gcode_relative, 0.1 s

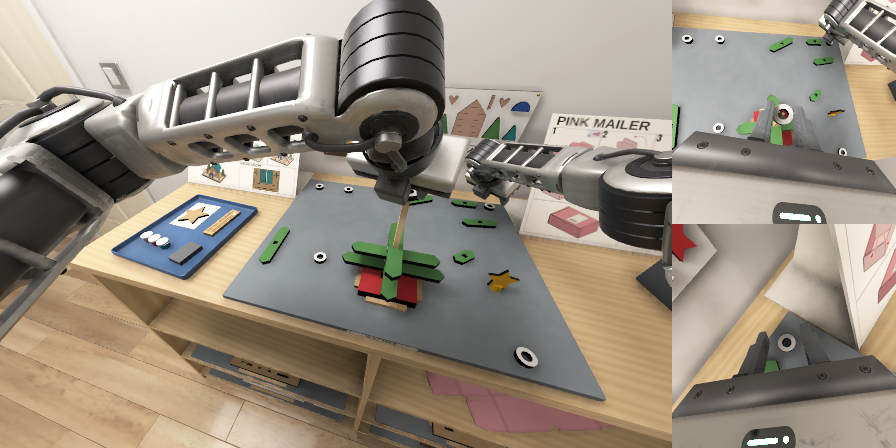R 679 -450 55, 36 -61 -70, -86 -50 0, 44. L 416 -104 234, 61 -35 -71, -50 -87 0, 27. Base. Head 1 39. Camera 125 1 401, 77 1 -63, 1 -100 0

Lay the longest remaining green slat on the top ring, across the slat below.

T1 G91 G1 X-0.1 Y0.9 Z-5.2
T2 G91 G1 X0.0 Y0.0 Z0.0 A0.0 B0.0 C0.0 S16.9
